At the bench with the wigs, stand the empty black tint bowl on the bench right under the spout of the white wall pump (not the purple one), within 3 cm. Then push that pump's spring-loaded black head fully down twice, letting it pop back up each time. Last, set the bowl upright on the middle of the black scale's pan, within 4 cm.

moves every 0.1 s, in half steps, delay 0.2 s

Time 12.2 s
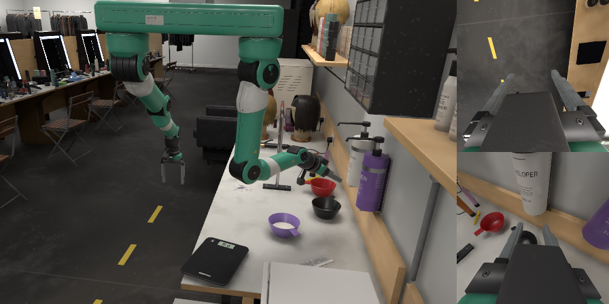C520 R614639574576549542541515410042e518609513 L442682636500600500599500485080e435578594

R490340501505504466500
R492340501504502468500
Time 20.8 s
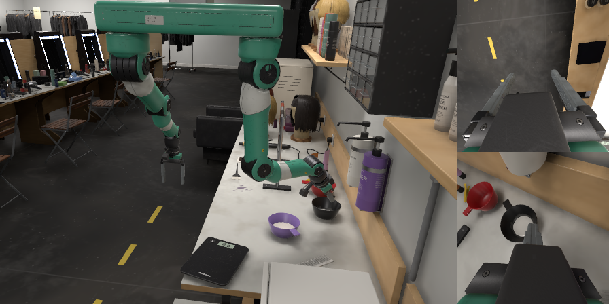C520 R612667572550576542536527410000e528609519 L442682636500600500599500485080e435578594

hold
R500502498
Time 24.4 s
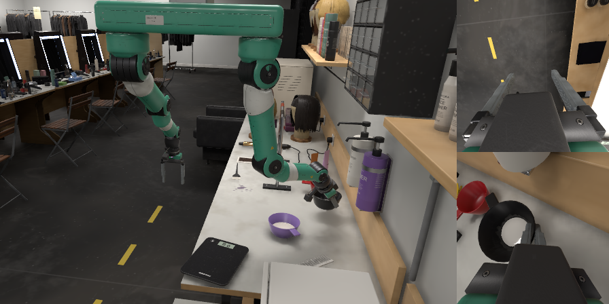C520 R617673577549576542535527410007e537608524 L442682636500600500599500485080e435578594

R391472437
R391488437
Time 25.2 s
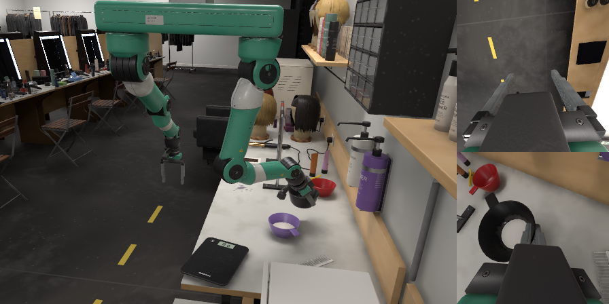C520 R589665561550576542535527410007e506606508 L442682636500600500599500485080e435578594

hold
B499501500
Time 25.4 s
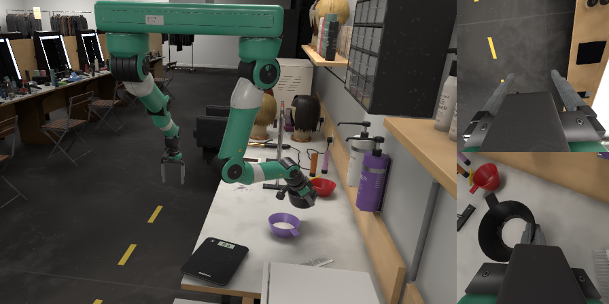C520 R588665561550576542536527410007e504606507 L442682636500600500599500485080e435578594

B496504500
B489509500
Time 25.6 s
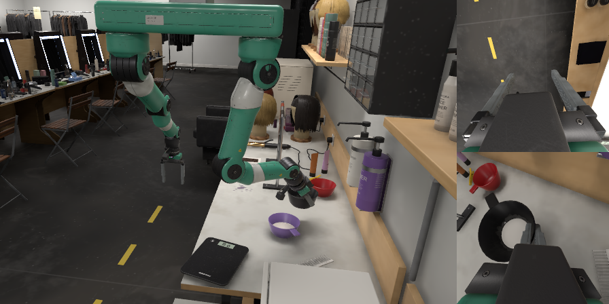C520 R588665560550576542536527410007e504606507 L442682636500600500599500485080e435578594

B481515500
B472522500
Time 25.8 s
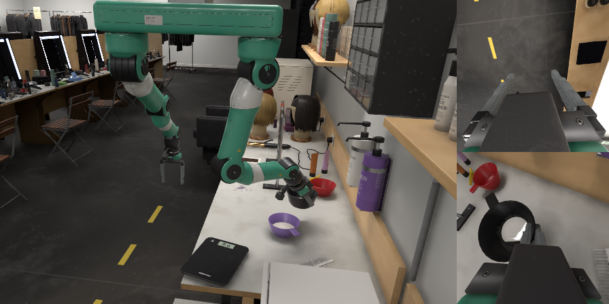C520 R587665560550576542536527410007e504606507 L441682636500600500599500485080e435578593

B466527500
B460532501
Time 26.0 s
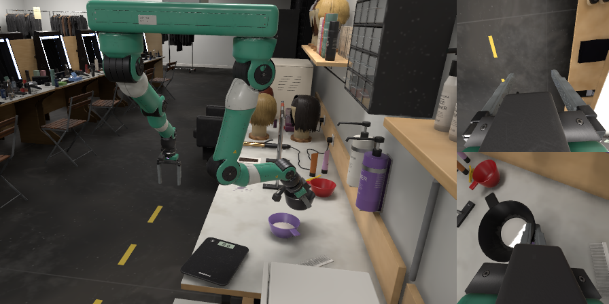C520 R583665556550576542536527410007e500606504 L437682632500600500599500485080e431578590

B455536501
B451540500
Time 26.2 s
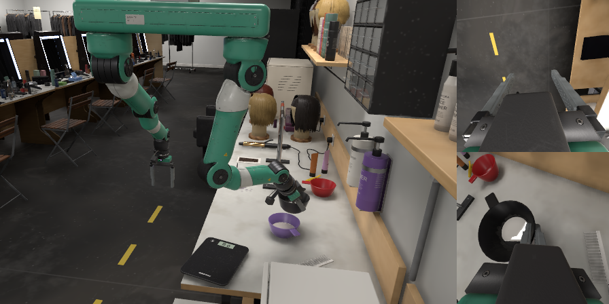C520 R575665549550576542536527410007e494606498 L429682625500600500599500485080e425578584

B448542500
B446543500
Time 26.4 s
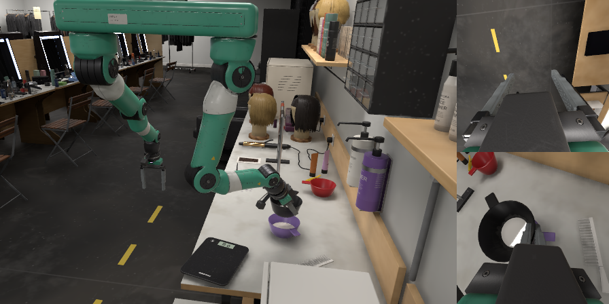C520 R566665540549576542536527410007e485606489 L420682616500600500599500485080e416578576

B446543501
B447543501
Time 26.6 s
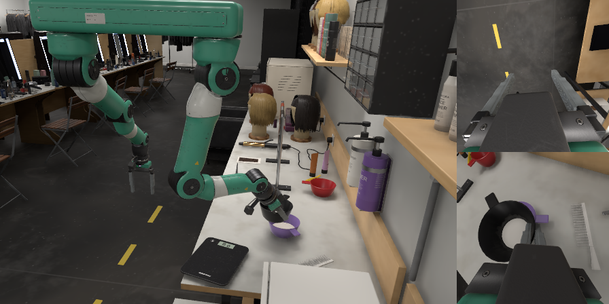C520 R555665531549576542536527410007e474606480 L409682606500600500599500485080e405578566

B450541500
B453538500
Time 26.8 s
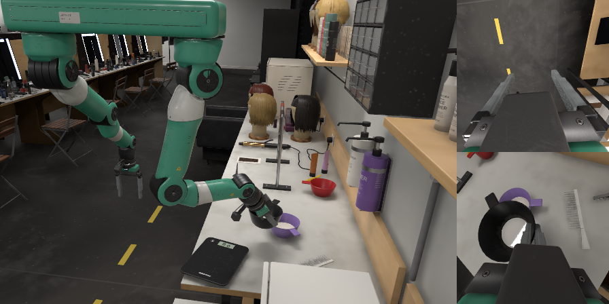C520 R544665520549576542536527411007e463606470 L398682596500600500599500485080e394578556

B458534500
B463530501
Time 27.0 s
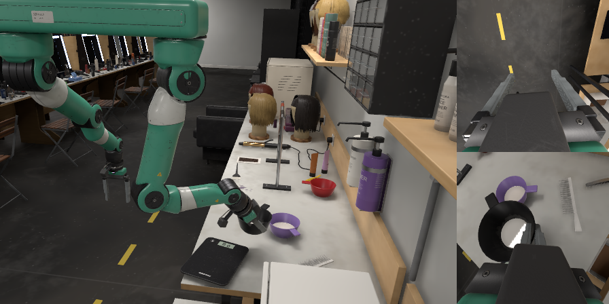C520 R534665511549576542536527411007e453606460 L387682587500600500599500485080e384578546

B469524500
B477518500
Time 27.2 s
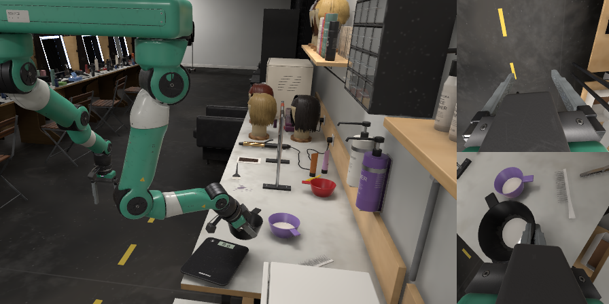C520 R525665503549576542536527411007e444606452 L379682579500600500599500485080e375578538

B485512500
B493507500
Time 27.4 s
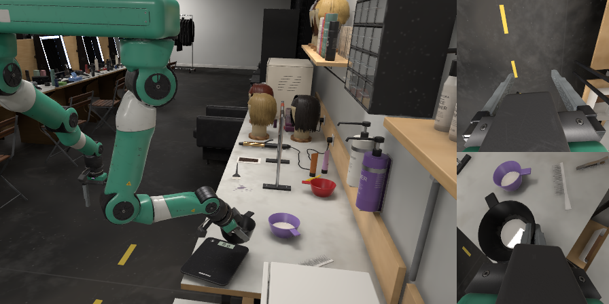C520 R521665499549576543536527411007e437606446 L374682574500600500599500485080e368578532

hold
hold
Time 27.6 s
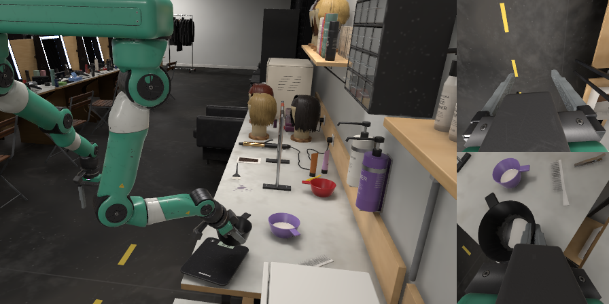C520 R517665496549576543536527411007e434606443 L370682571500600500599500485080e365578529

hold
hold
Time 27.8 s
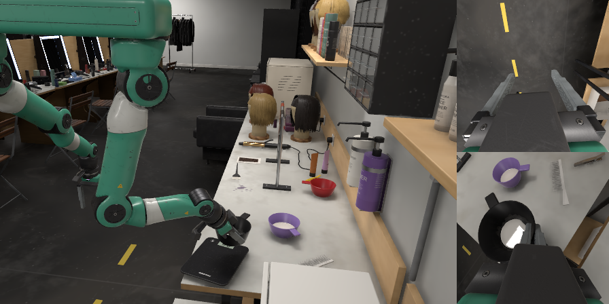C520 R517665496549576543536527411007e433606442 L370682571500600500599500485080e364578528

R478500487
R453504476
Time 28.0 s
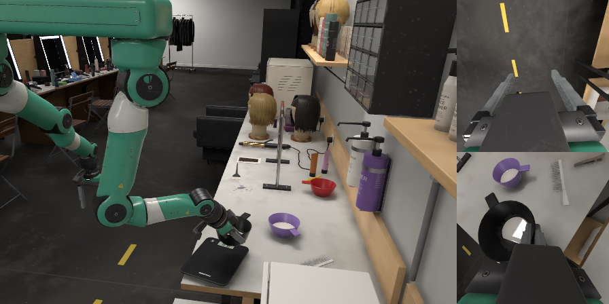C520 R517665496549576543536527411007e433606442 L371682571500600500599500485080e364578529

R430518462
R423538459
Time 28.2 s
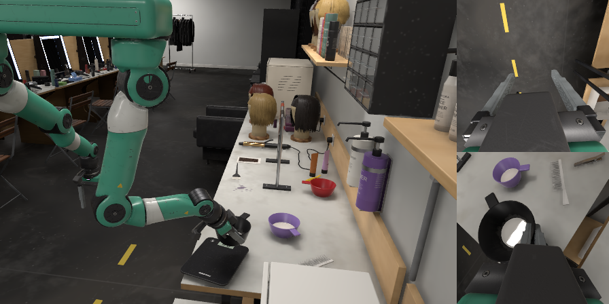C520 R517665496549576543536527411007e433606442 L371682571500600500599500485080e364578529

R436558465
R455570476
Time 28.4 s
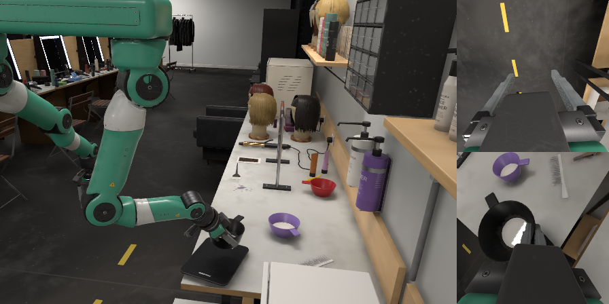C520 R510666492549576543536527411007e428604440 L370682571500600500599500485080e364578528

R476570487
R489562494
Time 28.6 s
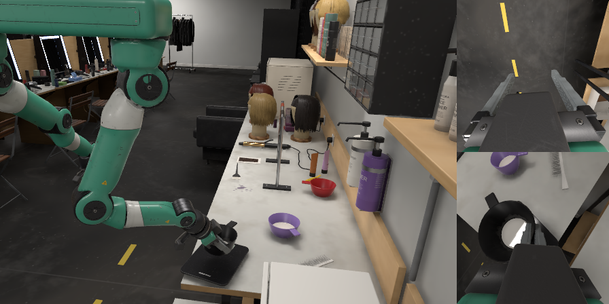C520 R504671489550576543536527411007e424602438 L370682571500600500599500485080e364578528

R496548497
R498536498
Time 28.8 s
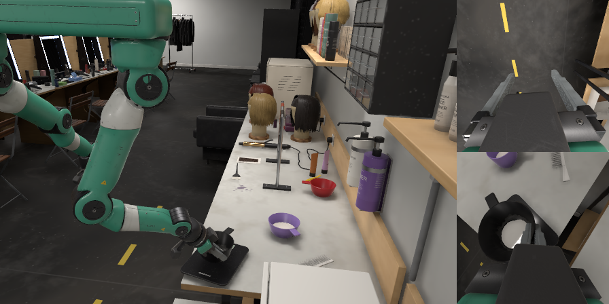C520 R502677488550576543536527411007e423601438 L370682571500600500599500485080e364578528

hold
R500510500
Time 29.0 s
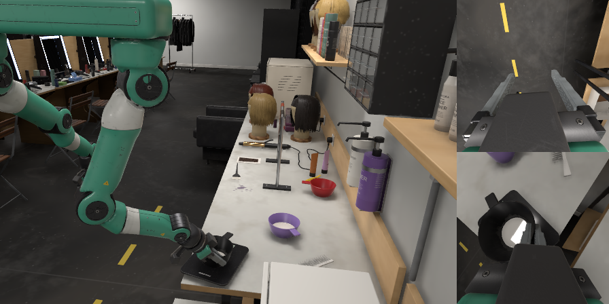C520 R502681488550576543536527411007e425602439 L370682571500600500599500485080e364578528

hold
hold
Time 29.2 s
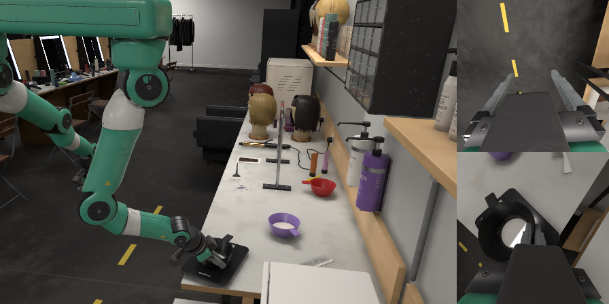C520 R502683488550576543536527411007e425603439 L370682571500600500599500485080e364578528

hold
hold
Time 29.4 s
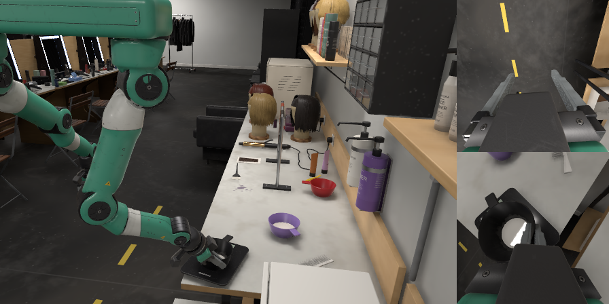C520 R502683488549576543536527411007e426603439 L370682571500600500599500485080e364578528

hold
R500500502
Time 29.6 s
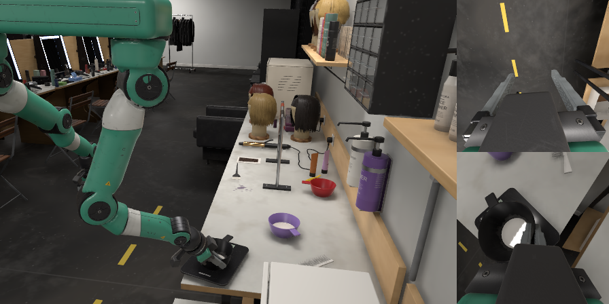C520 R502683488549576543536527411007e426603439 L370682571500600500599500485080e364578528

hold
R502500502
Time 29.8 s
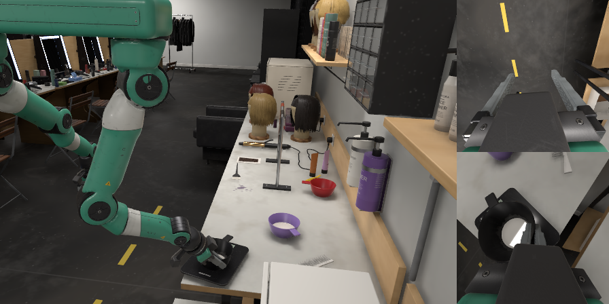C520 R502683488549576543536527411007e426603439 L370682571500600500599500485080e364578528

hold
hold
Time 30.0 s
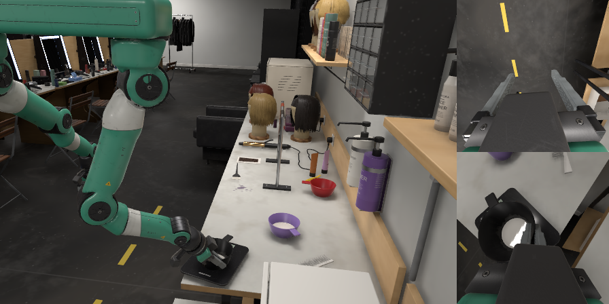C520 R502683488549576543536527411007e426603439 L370682571500600500599500485080e364578528

hold
R500500500500502500535
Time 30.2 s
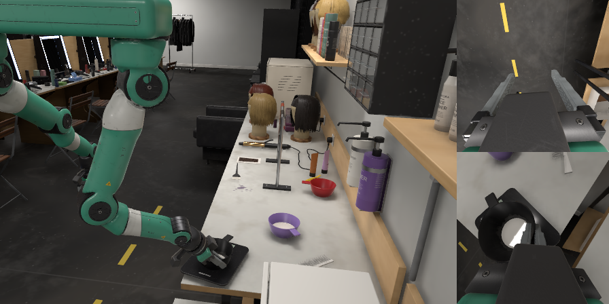C520 R502683488549576543536527411007e426603439 L370682571500600500599500485080e364578528

hold
hold
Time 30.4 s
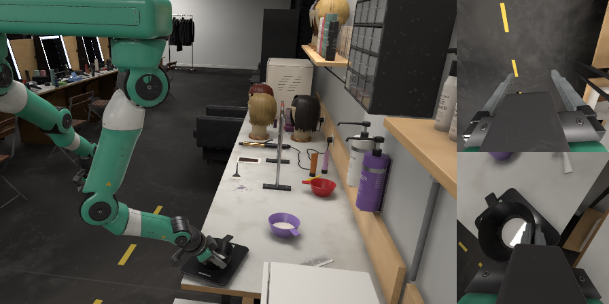C520 R502683488549576543536527411007e426603439 L370682571500600500599500485080e364578528

hold
hold
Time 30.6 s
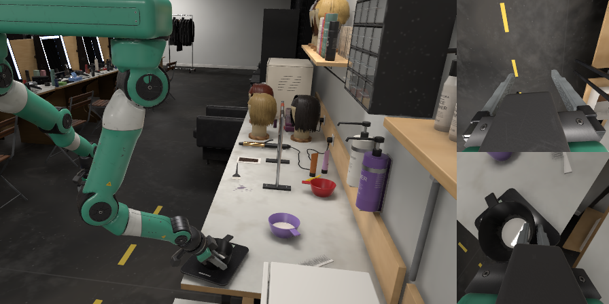C520 R502683488550576542535527410024e426603439 L370682571500600500599500485080e364578528

hold
R498496500
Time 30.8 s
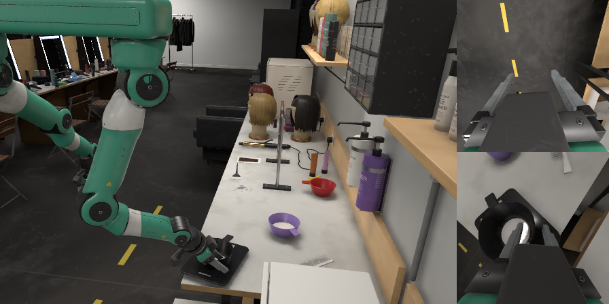C520 R502683488550576542535527410042e426603439 L370682571500600500599500485080e364578528

R489474492
R478446485
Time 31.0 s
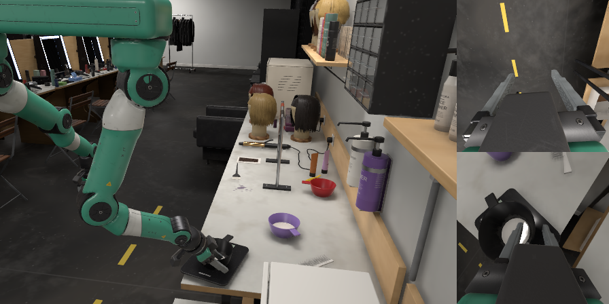C520 R502683488550576542535527410042e426603439 L370682571500600500599500485080e364578528

R466418481
R457400486
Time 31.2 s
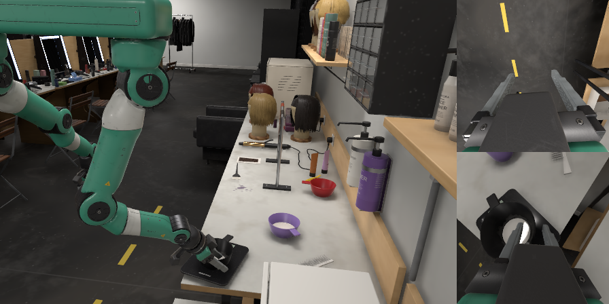C520 R502682488550576542535527410042e425602438 L370682571500600500599500485080e364578528

R452394494500498500500
R450394499
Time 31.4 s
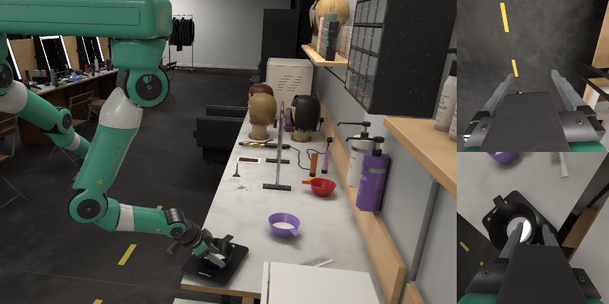C520 R499674486550576542535527410042e421600437 L370682571500600500599500485080e364578528

R453404504
R459414505500500500500
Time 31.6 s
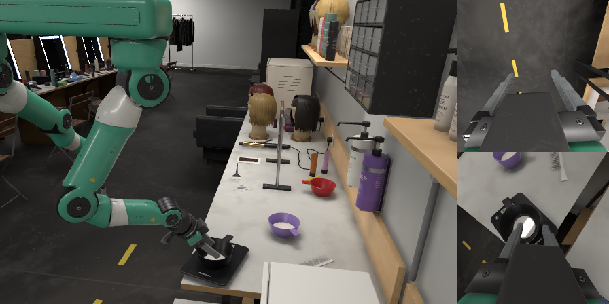C520 R495666486549576542536527410042e417596431 L370682571500600500599500485080e364578528

R473430506502502498500
R487454504
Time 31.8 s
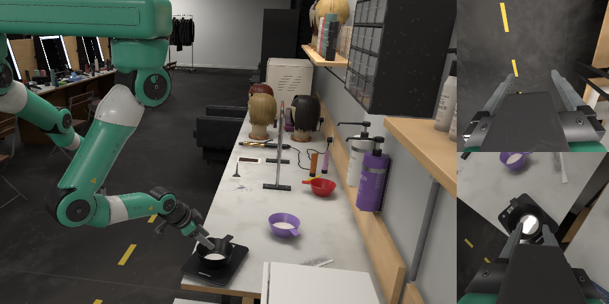C520 R490658486548577542536526411042e419593420 L370682571500600500599500485080e364578528

R496476503
hold
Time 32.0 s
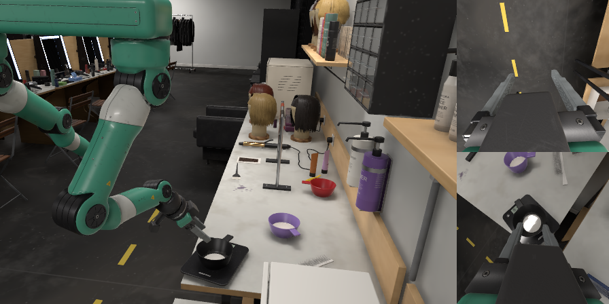C520 R488652486549577542536526410042e429591409 L370682571500600500599500485080e364578528

hold
hold
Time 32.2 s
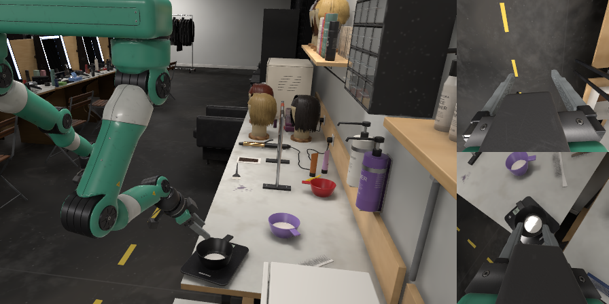C520 R488651486549576542535527410042e435590405 L370682571500600500599500485080e364578528

hold
hold
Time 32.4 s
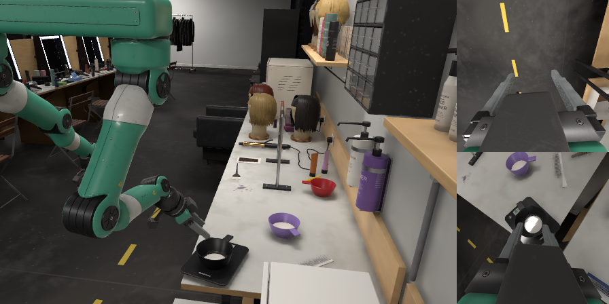C520 R488650486549576542535527410042e436590405 L370682571500600500599500485080e364578528

hold
hold
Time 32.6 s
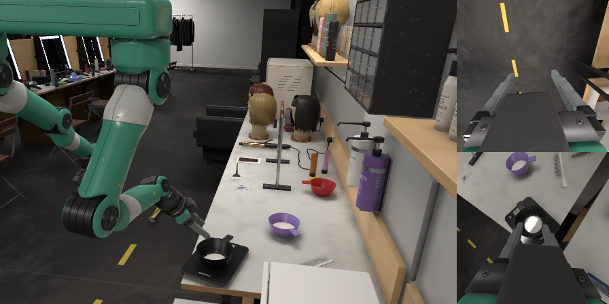C520 R488651486550576542535527410042e436590405 L370682571500600500599500485080e364578528

hold
hold
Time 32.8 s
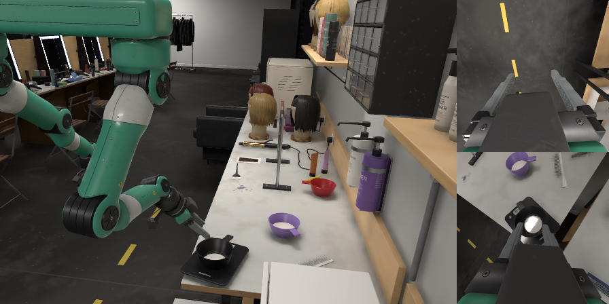C520 R488651486549576542535527410042e436590405 L370682571500600500599500485080e364578528

hold
hold
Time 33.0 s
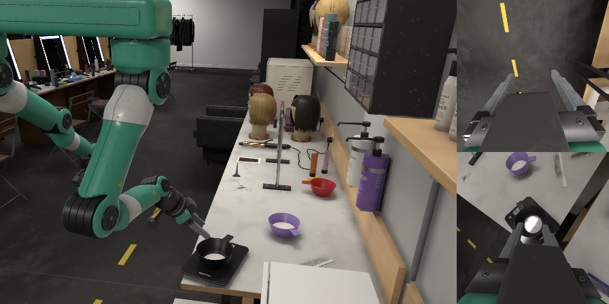C520 R488651486549576542535527410042e436590405 L370682571500600500599500485080e364578528

hold
hold
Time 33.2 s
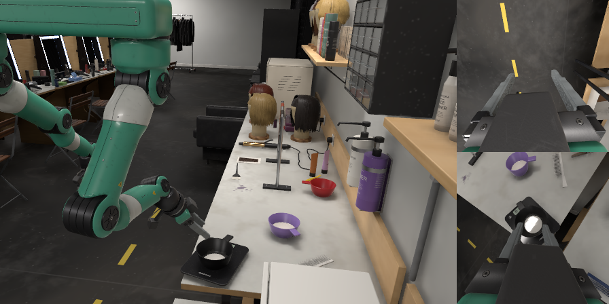C520 R488651486549576542535527410042e436590405 L370682571500600500599500485080e364578528

hold
hold
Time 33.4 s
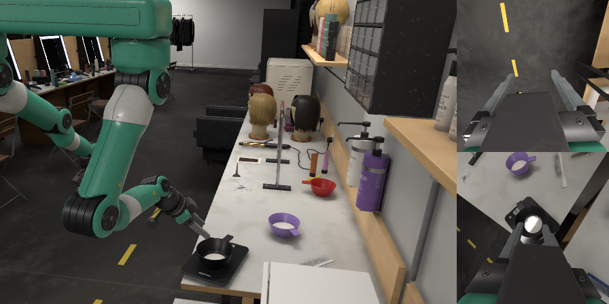C520 R488651486549576542535527410042e436590405 L370682571500600500599500485080e364578528

hold
hold
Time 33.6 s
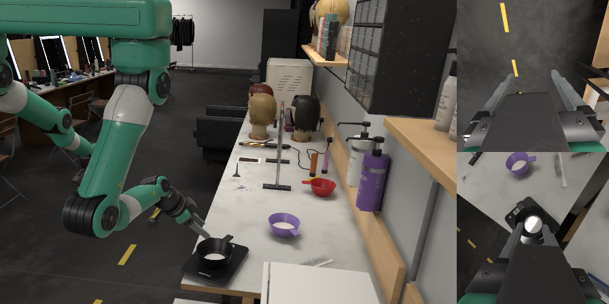C520 R488651486549576542535527410042e436590405 L370682571500600500599500485080e364578528

done
